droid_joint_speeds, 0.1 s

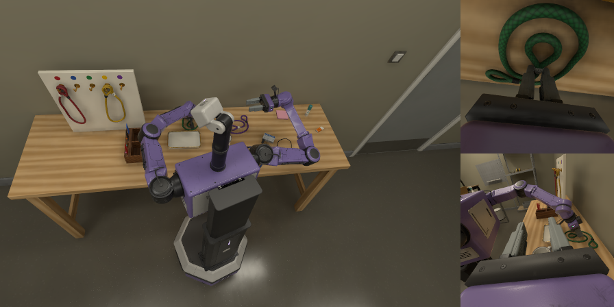R joints 127 115 71 117 137 93 -96, 354 -333 306, 20 98 -6, 98 -20 0, 42. L joints 97 -1 66 64 69 60 -146, 629 -93 17, 44 -18 -88, 38 93 0, 15. Torso joints 658. Base. Camera -456 306 1283, 47 -33 -82, -44 -89 11

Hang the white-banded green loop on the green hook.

[0.00, 0.02, 0.01, 0.02, 0.00, 0.00, 0.01, 0.55, 0.25, 0.08, 0.06, 0.20, -0.01, 0.14, 0.23, 1.00, 0.000, 0.000, 0.000, 0.00]
